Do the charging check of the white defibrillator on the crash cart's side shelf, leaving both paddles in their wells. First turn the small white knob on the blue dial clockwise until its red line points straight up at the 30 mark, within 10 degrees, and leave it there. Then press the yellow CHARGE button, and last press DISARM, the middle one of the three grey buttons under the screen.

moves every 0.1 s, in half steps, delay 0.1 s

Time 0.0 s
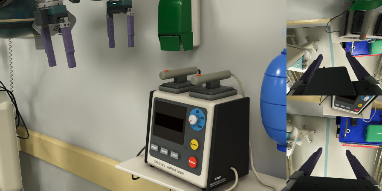C512 R445530490510599506569497428080e398470449 L479525562500600494572496431080e456475616

hold
R500504500 L500504500
R500516500e500516500 L500516500e500516500
R500530500e500532500 L500530500e500530500
R500542500e500542500 L500542500e500542500
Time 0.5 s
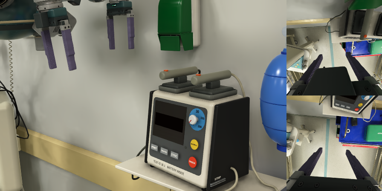C512 R445533490510599506569497428080e398473449 L479529562500600494572496431080e456478616

R500552500e500542500 L500552500e500548500
R500552500e500542500 L500552500e501548502
R500544500e500542500 L500546500e501544502
R500538500e500540500 L500538500e500538500
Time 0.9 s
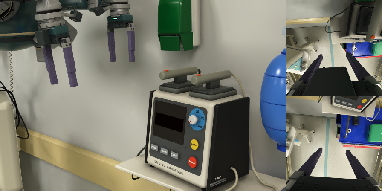C512 R445544490510599506569497428080e398482449 L479539562500600494572496431080e456488616

R500538500e500538500 L500536500e500538500
R500536500e500536500 L500536500e500538500
R500534500e500536500 L500536500e500536500
R500532500e500534500 L500534500e500532500
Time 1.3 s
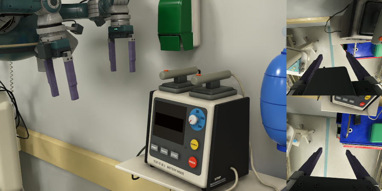C512 R445552490510599506569497428080e398490449 L479547562500600494572496431080e456496616

R500532500e500532500 L500530500e500532500
R500532500e500532500 L500530500e500532500
R500532500e500532500 L500530500e500532500
R500524500e500532500 L500524500e500526500
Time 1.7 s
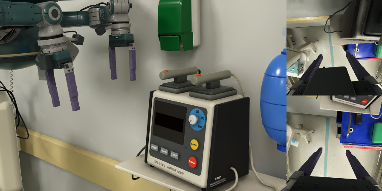C512 R445558490510599506569497428080e398497449 L479554562500600494572496431080e456503616

Re500524500 L500512500e500516500
R500502500
hold
hold
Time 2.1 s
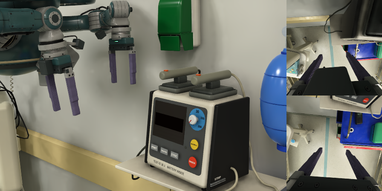C512 R445560490510599506569497428080e398500449 L479555562500600494572496431080e456504616

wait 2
R505500502502500499500
R517500510505496496500
R535496520511492491500
R553494532519490488500
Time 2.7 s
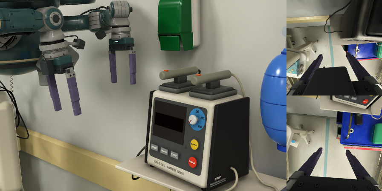C512 R447560491512599509570498429080e399502448 L479555562500600494572496431080e456505616

R568490540525488483500
R582484547529486477500e533546505
R594478551534486472500e534560509
R602472554539488470500e536568513
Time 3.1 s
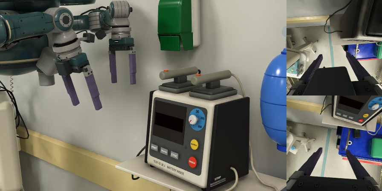C512 R462557500523593528577500436080e406512449 L479556562500600494572496431080e456505616

R607468550540492467500e535572520
R610468542541498465500e533576527
R609472529544502466500e527576532
R604480514542508466500e520576537
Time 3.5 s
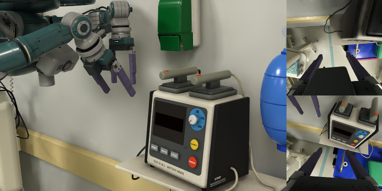C512 R485550510540573556580501440080e414528455 L479555562500600494572496431080e456505616

R598492499541514469500e515576544
R586508487537520475500e509576551
R576522478532524479500e503570553
R564538472530526485500e500564555
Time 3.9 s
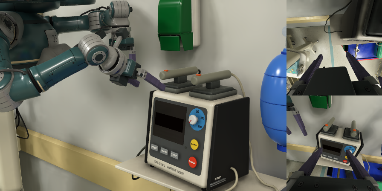C512 R504550509559545568574504433080e417543465 L479555562500600494572496431080e456505616

R551552471526526491500e496554552
R537558475520524496500e493544549
R525558478514522498500e492536543
R515550485511518500500e493528534
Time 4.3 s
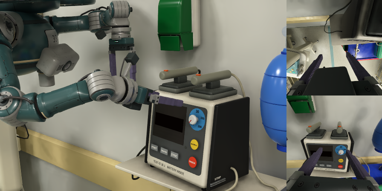C512 R514560504572529563562513423080e416553475 L479555562500600494572496431080e456505616

R509540490507512501500e493520525
R506524493504508500500
R501512497
hold
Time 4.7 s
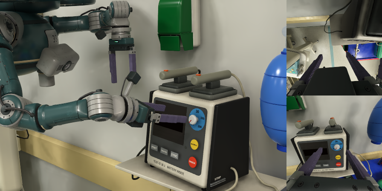C512 R516567502577525558556518419080e415556479 L479555562500600494572496431080e456505616

hold
R511510500503500497460
R524520500506500493500
R535522511506500493500
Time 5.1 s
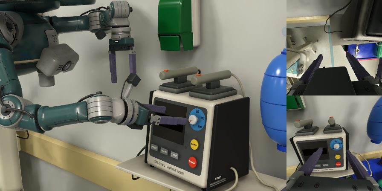C512 R517569502577523559556518419080e418556481 L479555562500600494572496431080e456505616

R541518519506500493500
R539512525504500494500
R535508524502500495500
R531506521
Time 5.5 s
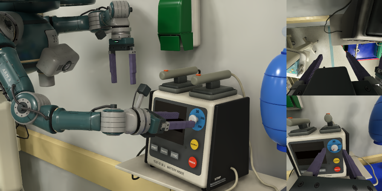C512 R525572506578517560557518420046e426554487 L479555562500600494572496431080e456505616

R528506520
R521504517
R514504511
R509502505
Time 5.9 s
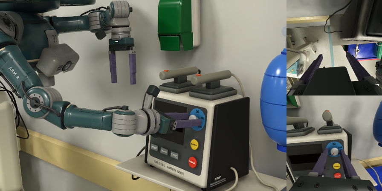C512 R530573510578516560557518420040e431552489 L479555562500600494572496431080e456505616

hold
R500500500
R498502501500500500460
hold
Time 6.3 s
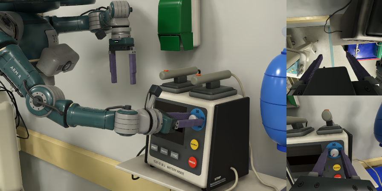C512 R531574510578517560557517420040e432552490 L479555562500600494572496431080e456505616

R500500500
hold
hold
hold
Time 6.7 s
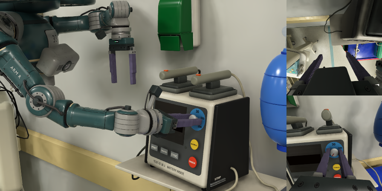C512 R531574510579517559557518420028e432551490 L479555562500600494572496431080e456505616

R498498501506502504500
R500500500526506519500
R500500500551510537500
R498500501571514552500
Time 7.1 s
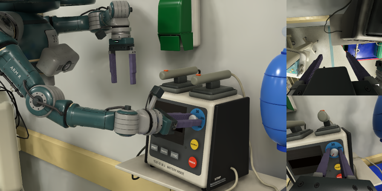C512 R531574510579516559550539423027e432551489 L479555562500600494572496431080e456505616

R498500501578516560500
R498498501582516563500
R498498501584516562500
R498498501584518564500
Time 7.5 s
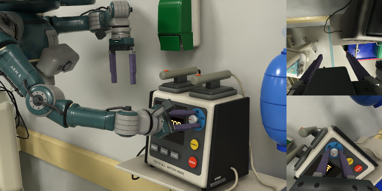C512 R531574510579516560512590459027e432551489 L479555562500600494572496431080e456505616

R499498503584516564500e499500503
R499498503584516564500
R499498503584516562500
R499496503584516562500
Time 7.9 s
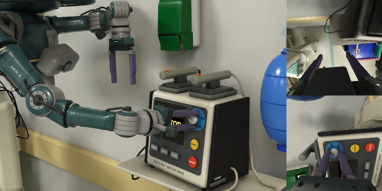C512 R531574510579516560467592519027e432551489 L479555562500600494572496431080e456505616

R499496503581516561500
R499496503568514551500
R499496503553510538500
R499496503531504521500
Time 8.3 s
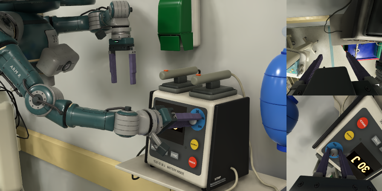C512 R531574510579516559442554561027e432551488 L479555562500600494572496431080e456505616

hold
hold
hold
R498496501499500498513
hold
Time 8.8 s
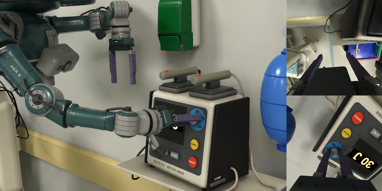C512 R531574510579516559441549565027e432551488 L479555562500600494572496431080e456505616

hold
hold
hold
R500500500
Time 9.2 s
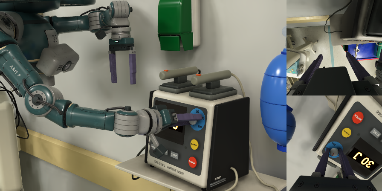C512 R531574510579516560441549565040e431551488 L479555562500600494572496431080e456505616

R493498494
R480494485
R473502477499502503500
R472516475497506503500e464518492
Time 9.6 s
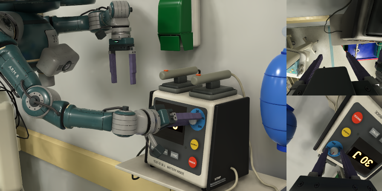C512 R528573508579516559442549565040e427553485 L479555562500600494572496431080e456505616

R475536478493510505460e468520503
R482560484492512508500e478516510
R493568490492512508500e491512515
R504560498492512508500
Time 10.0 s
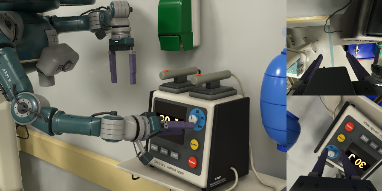C512 R524582504582522553444549566040e422556487 L479555562500600494572496431080e456505616

R515544504492512506500
R520530511493510505500
R521518513495506504500
R519510514
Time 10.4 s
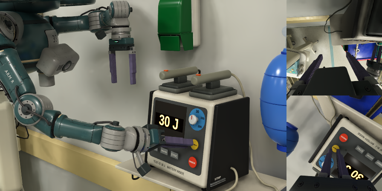C512 R527591505585528545447550568005e425557491 L479555562500600494572496431080e456505616

R517506510
R514502511
R509500507
hold
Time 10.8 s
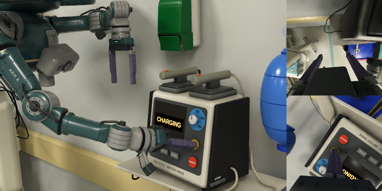C512 R530592507585529544447550568000e428555492 L479555562500600494572496431080e456505616

R504500505
hold
hold
R493498494
R481496486
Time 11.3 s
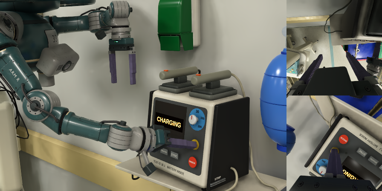C512 R529592507585529545447550568000e428555492 L479555562500600494572496431080e456505616

R471498489
R464504498499500503500
R461510510497500503500
R457516525497500503500
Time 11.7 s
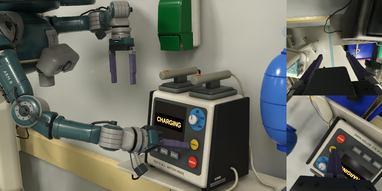C512 R522593506584531544446551568000e419559489 L479555562500600494572496431080e456505616

R455520537498500505500
R453524542496500506500
R454526546496500506500
R459526551496500506500
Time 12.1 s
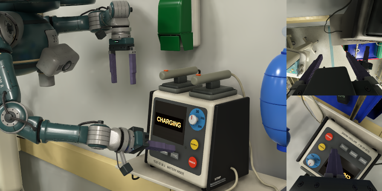C512 R513598515583535543445550567000e409563490 L479555562500600494572496431080e456505616

R463526551496500506500
R469524548496500506500
R481520541498500505500
R489516535
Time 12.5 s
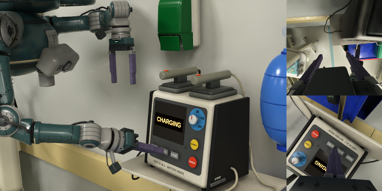C512 R506603525582540542443549566000e403565495 L479555562500600494572496431080e456505616

R495512524499500503500
R498508516
hold
hold
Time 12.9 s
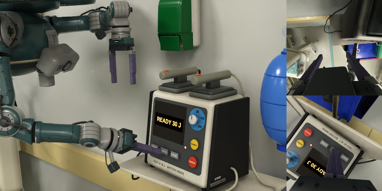C512 R506604528581541541442549565000e403566498 L479555562500600494572496431080e456505616

hold
R509502505
R515502509
R516502513
R513504510
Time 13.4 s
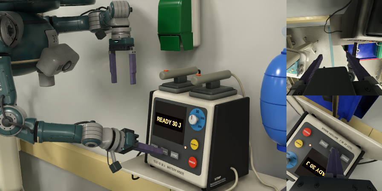C512 R508605530581541541442549565000e406566499 L479555562500600494572496431080e456505616

R512502508
R509502507
hold
hold
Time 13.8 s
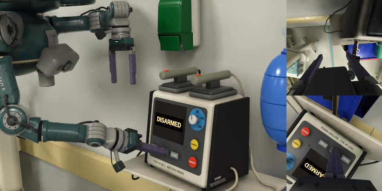C512 R509606531581541541442549565000e407565500 L479555562500600494572496431080e456505616

hold
R494496496
R479492487500500500540
R461486475500500500540
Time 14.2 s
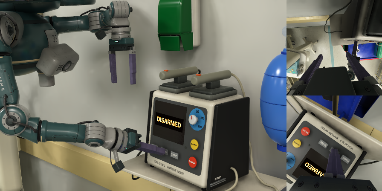C512 R507605529581541541442549565000e405566499 L479555562500600494572496431080e456505616

R447480468500500500540
R438476463500500500540
R438474463500500500540
R442476466502500499540
